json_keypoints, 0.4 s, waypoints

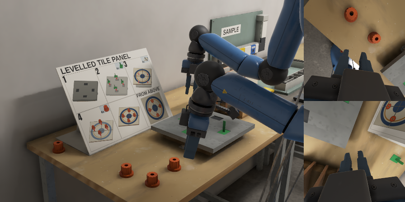R 461 -303 104, 6 15 -99, 97 22 9, 18. L 315 174 103, 20 -4 -98, 28 -96 10, 28. Base. Camera 55 1053 579, 37 -86 -34, -92 -39 0
{"right": {"points": [453.7, -320.8, 222.9, 442.8, -306.9, 102.7, 479.3, -298.5, 106.2]}, "left": {"points": [290.4, 178.8, 220.2, 321.6, 151.4, 105.1, 308.5, 197.0, 100.5]}, "base": [0.0, 0.0, 0.000]}

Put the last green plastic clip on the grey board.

{"right": {"points": [563.1, -355.2, 198.4, 556.9, -328.6, 80.3, 589.7, -335.6, 81.8]}, "left": {"points": [290.9, 179.0, 219.9, 321.9, 151.6, 104.8, 308.8, 197.3, 100.2]}}
